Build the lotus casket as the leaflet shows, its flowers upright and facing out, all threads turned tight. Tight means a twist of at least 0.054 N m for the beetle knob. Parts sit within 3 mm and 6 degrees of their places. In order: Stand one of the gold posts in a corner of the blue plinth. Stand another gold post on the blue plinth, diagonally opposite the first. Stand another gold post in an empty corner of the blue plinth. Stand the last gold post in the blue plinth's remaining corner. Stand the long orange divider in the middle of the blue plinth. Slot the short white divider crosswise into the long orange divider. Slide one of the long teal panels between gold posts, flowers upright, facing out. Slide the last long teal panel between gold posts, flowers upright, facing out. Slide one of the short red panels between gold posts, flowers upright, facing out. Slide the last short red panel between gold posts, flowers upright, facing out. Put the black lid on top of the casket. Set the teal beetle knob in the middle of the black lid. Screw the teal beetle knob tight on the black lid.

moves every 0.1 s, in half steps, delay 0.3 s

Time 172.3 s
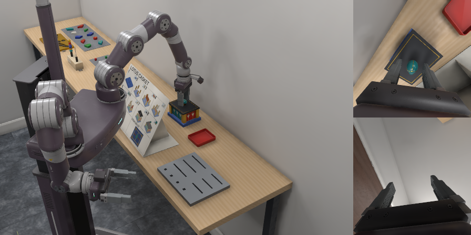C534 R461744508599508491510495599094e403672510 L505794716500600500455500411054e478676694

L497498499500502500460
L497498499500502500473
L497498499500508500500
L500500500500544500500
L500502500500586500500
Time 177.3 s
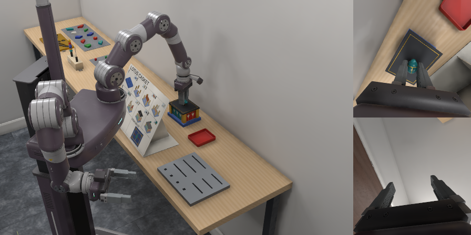C534 R461744508599508491510495599094e403672510 L504794717500600500446500416026e477676694

L497502499500584500500
L498502501500600500500
L498502501500604500500
L497502499500606500500
L497502499500604500500
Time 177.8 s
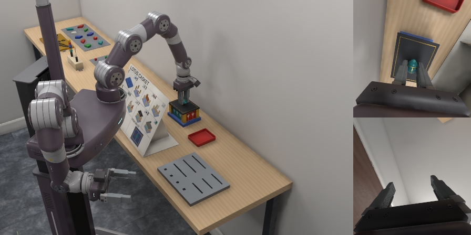C534 R461744508599508491510495599094e403672510 L505794717500600500416500446026e477676694

L497502499500604500500
L497502499500606500500
L497502499500604500500
L497502499500604500500
L497502499500604500500
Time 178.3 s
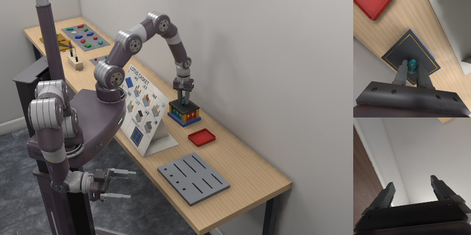C534 R461744508599508491510495599094e403672510 L505794717500600501408500540026e477676694

L497502499501604502500
L497502499501606502500
L497502499498606501500
L497502499500604500500
L497502499500598500528
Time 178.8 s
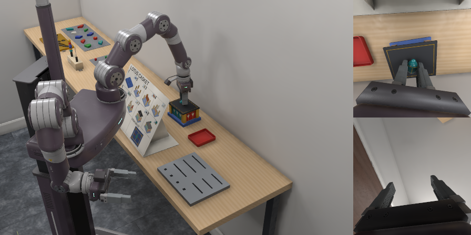C534 R461744508599508491510495599094e403672510 L505794717500600501483499598026e477677693

L498500501501560502500
L498498501501514502500
L497498499500458500500
L497498499500414500500
L498498501500396500500
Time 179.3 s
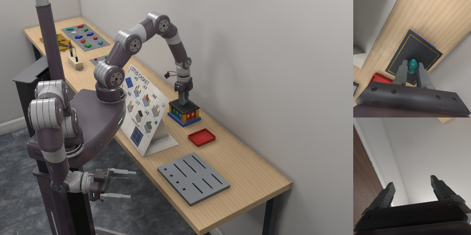C534 R461744508599508491510495599094e403672510 L505794717500600500555500583026e477677694

L498498501500392500500
L497498499500392500500
L499498498500392500500
L500500500500392500500
L498500501502394499500
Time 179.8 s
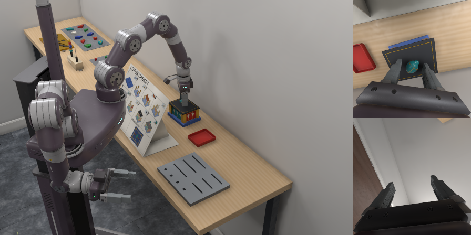C534 R461744508599508491510495599094e403672510 L504794717500600500476500597054e477677693

L497498499502394499500
L497498499500392500500
L498498501499392498500
L500498500499392498500
L499498498500392500500
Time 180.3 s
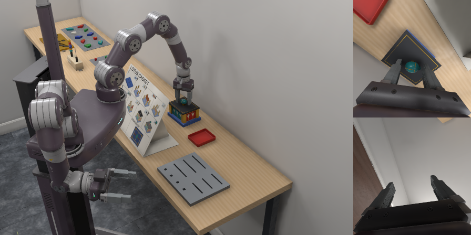C534 R461744508599508491510495599094e403672510 L504794716500600501405499530054e477677693

L497498499500394500500
L498498501502394499500
L498498501502400499500
L500498500500436500500
hold
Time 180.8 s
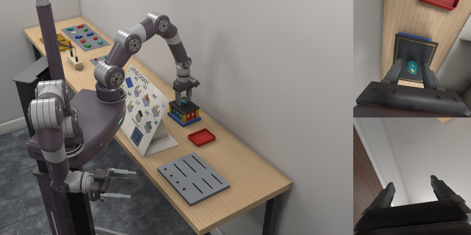C534 R461744508599508491510495599094e403672510 L504794717500600500424500434054e477677693

hold
L497500499500500500460
L497500499500500500460
L497498499500502500467
hold
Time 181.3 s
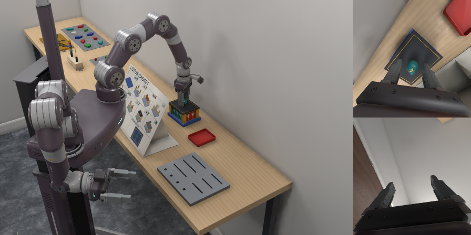C534 R461744508599508491510495599094e403672510 L505794717500600500455500411049e477677693

L498498501500508500500
L500500500500544500500
L499500498500584500500
L497500499500604500500
L498502501500608500500
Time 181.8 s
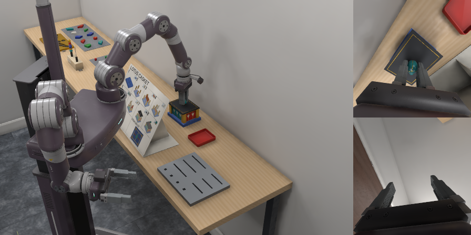C534 R461744508599508491510495599094e403672510 L504794717499600500449500414026e477677693

L498502501500608500500
L497502499500608500500
L497502499500608500500
L497502499498608501500
L497502499498608501500
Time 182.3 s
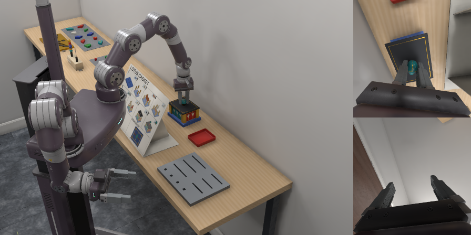C534 R461744508599508491510495599094e403672510 L505794717500600501400500495026e477677693

L497502499500606500500
L497502499500606500500
L497502499498608501500
L498502501500608500500
L497502499500606500500
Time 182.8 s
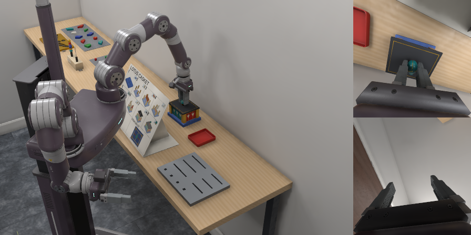C534 R461744508599508491510495599094e403672510 L505794717500600501443500582026e477677693

L497502499501608502500
L498502501501602502500
L498502501500562500500
L497500499500522500500
hold
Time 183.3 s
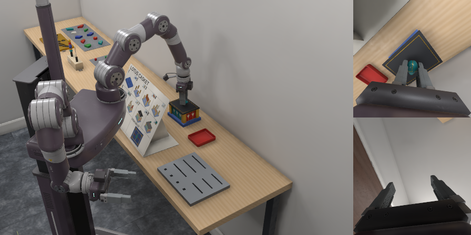C534 R461744508599508491510495599094e403672510 L505794717500600501540499592026e477677693

hold
L500500500500498500528
L498498501500492500500
L498498501500454500500
L500498500500414500500
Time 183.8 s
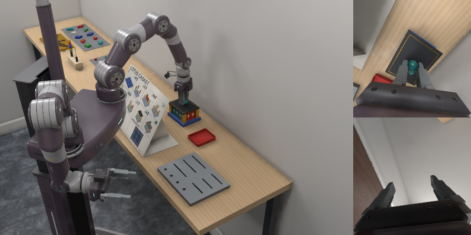C534 R461744508599508491510495599094e403672510 L504794717500600500556499583026e477677693

L500498500500396500500
L497498499500394500500
L497498499500392500500
L497498499500392500500
L500498500500394500500
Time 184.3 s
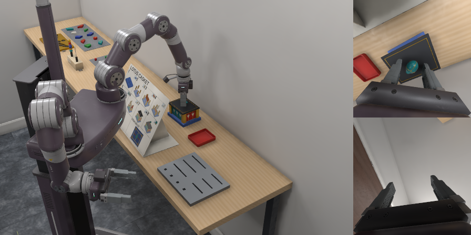C534 R461744508599508491510495599094e403672510 L505794717500600500496500600054e477677693

L500498500500394500500
L497500499500394500500
L497500499502394499500
L497498499502394499500
L497498499500392500500
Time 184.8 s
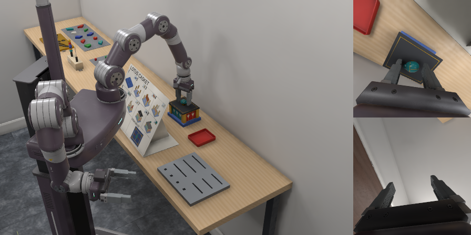C534 R461744508599508491510495599094e403672510 L505794717500600500413500549054e477677693

L500498500499392498500
L500498500499394498500
L498498501500394500500
L498498501500400500500
L499498498502438499500
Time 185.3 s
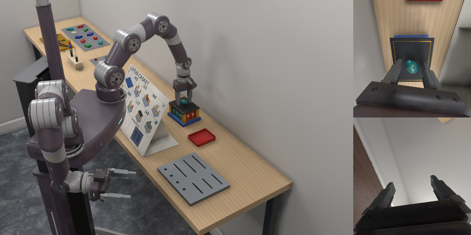C534 R461744508599508491510495599094e403672510 L505794717500600500412500452054e476677693

L499498498502478499500
hold
L498498501500502500460
L498498501500502500460
L498498501500500500460
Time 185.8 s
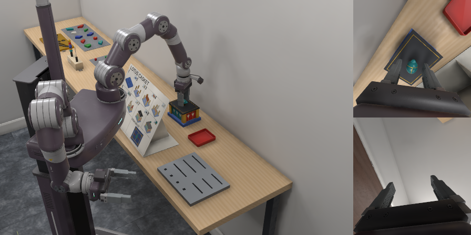C534 R461744508599508491510495599094e403672510 L505794716500600501454500411054e476677693

L498498501500500500490
L497498499500508500490
L499500498500546500490
L499502498500586500500
L497502499500602500500
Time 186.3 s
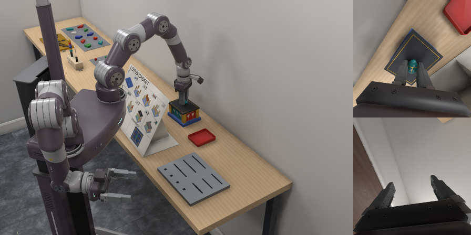C534 R461744508599508491510495599094e403672510 L504794717500600501452500412026e476677693

L498502501498606501500
L498502501498608501500
L497502499500608500500
L499502498500606500500
L500502500500606500500
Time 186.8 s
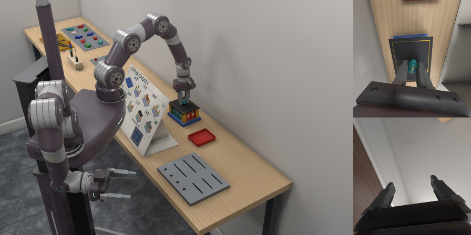C534 R461744508599508491510494599094e403672510 L505794717500600500403500476026e476677693

L498502501500608500500
L497502499501608502500
L499502498501606502500
L498502501500608500500
L498502501500608500500
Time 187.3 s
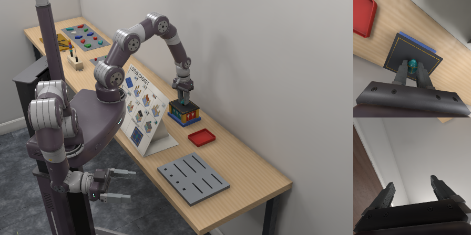C534 R461744508599508491510495599094e403672510 L504794717501600500428500570026e476677693

L497502499501608502500
L497502499501608502500
L497502499500600500500
L497502499500562500500
L497502499500522500500
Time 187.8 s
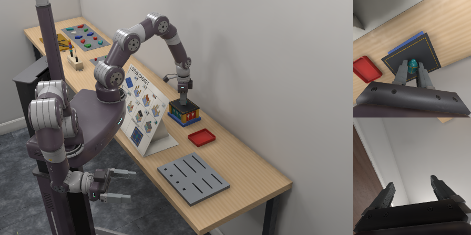C534 R461744508599508491510495599094e403672510 L505794717500600500521500598026e476678693

hold
hold
L499500498500500500528
L499500498500492500500
L498498501500456500500
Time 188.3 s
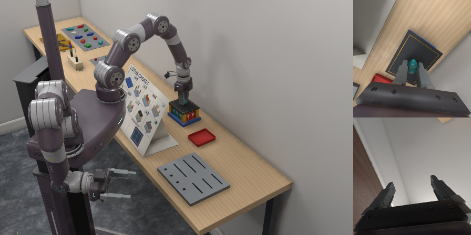C534 R461744508599508491510495599094e403672510 L504794717500600500556500583026e476678693

L498498501500418500500
L497498499500400500500
L497498499500396500500
L500498500500396500500
L500498500500398500500
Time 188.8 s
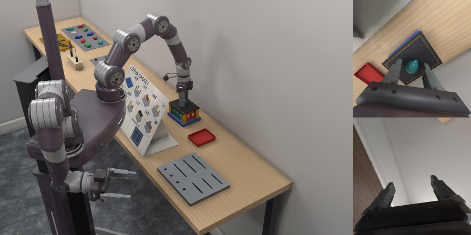C534 R461744508599508491510495599094e403672510 L504794717500600500518500598054e476678693

L497498499500398500500
L497498499500396500500
L498498501502396499500
L500500500502398499500
L499500498500398500500
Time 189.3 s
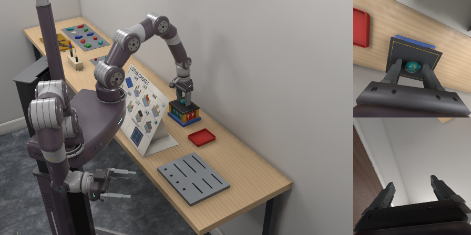C534 R461744508599508491510495599094e403672510 L504794717500600500429500570054e476678693

L497498499500396500500
L498498501500396500500
L498498501500396500500
L497498499500396500500
L499498498502404499500
